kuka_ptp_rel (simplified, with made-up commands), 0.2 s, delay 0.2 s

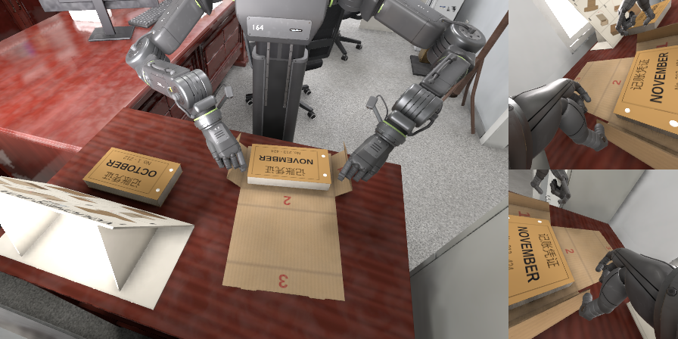R joints 52 33 -55 97 62 -63 14, 549 -54 907, -9 17 -98, 77 64 4, 28, tips 13 11 91, 13 68 91, 5 36 62, -8 34 56, -18 33 50. L joints 59 60 -66 99 86 -49 -1, 539 218 908, -8 -18 -98, -81 59 -4, 29, tips 13 -11 91, 13 -67 91, 5 -37 62, -8 -34 56, -18 -33 50. Torso joints 710. Base. Camera 977 53 1399, -64 -9 -76, -15 99 1

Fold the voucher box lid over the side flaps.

R: PTP_REL {A1 1.89, A2 -6.47, A3 0.49, A4 -15.03, A5 4.31, A6 4.43, A7 -15.48}
L: PTP_REL {A1 0.67, A2 -8.02, A3 0.78, A4 -14.41, A5 4.68, A6 0.21, A7 -15.61}
L: GRIP(27.9)
